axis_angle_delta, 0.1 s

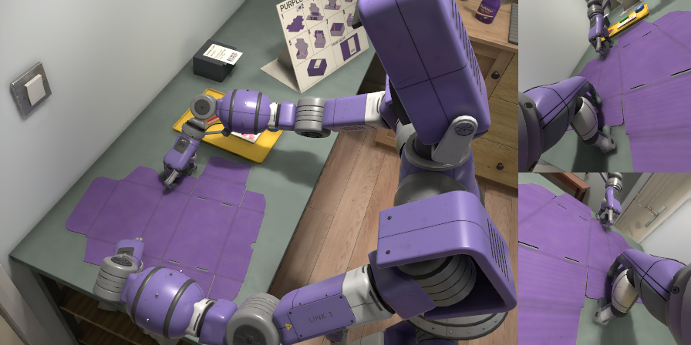R 582 -173 -1, 4 9 -100, 37 92 10, 31, tips 15 15 107, 16 78 107, 6 44 74, -10 40 66. L 590 113 -1, 4 -9 -100, -32 94 -10, 30, tips 15 -16 107, 16 -78 107, 6 -44 75, -10 -41 66. Base. Camera 265 603 994, 9 -66 -75, -97 -22 8

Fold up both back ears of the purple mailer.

right position: 0.0 0.6 0.5; rotation: -0.85 0.51 0.10 2.7; thumb: 0.1 -0.1 0.0; index: 0.0 0.0 0.0; middle: 0.0 0.0 0.0; ring: 0.0 0.0 0.1
left position: -0.1 -0.6 0.5; rotation: 0.87 0.48 -0.12 2.7; thumb: 0.1 0.0 0.0; index: 0.0 -0.1 0.0; middle: 0.0 0.0 0.0; ring: 0.0 0.0 0.0
base: 0.0 0.0 0.0
